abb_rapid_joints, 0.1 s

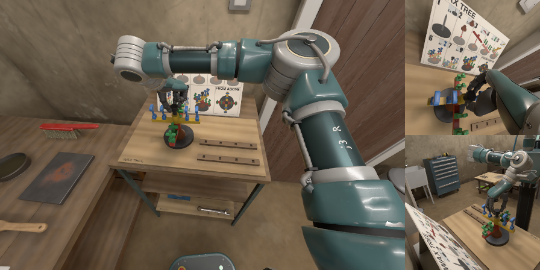R joints 106 8 -97 87 73 -102 113, 570 63 1041, 0 1 -100, 79 -62 0, 22, tips 15 28 124, 25 63 125, 6 65 125, -9 40 60, -21 40 54. Torso joints 656. Camera 134 -6 1374, 66 -5 -75, -8 -100 0
MoveAbsJ [106.5,8.2,-96.5,87.3,72.6,-102.3,113.2], vmax, fine, tool0;
g_MoveTo 21.6;
Set_thumb [15.4,27.7,124.2];
Set_index [24.6,63.3,125.5];
Set_middle [5.8,65.3,125.3];
Set_ring [-9.4,40.0,60.5];
Set_little [-21.0,39.7,54.1];
Set_torso [655.5];

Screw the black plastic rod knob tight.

MoveAbsJ [108.6,6.9,-99.4,86.3,75.7,-101.7,115.7], vmax, fine, tool0;
g_MoveTo 22.6;
Set_thumb [15.4,26.7,124.2];
Set_index [23.6,64.3,125.5];
Set_middle [5.7,66.1,125.2];
Set_ring [-9.4,40.0,61.9];
Set_little [-21.0,39.5,55.4];
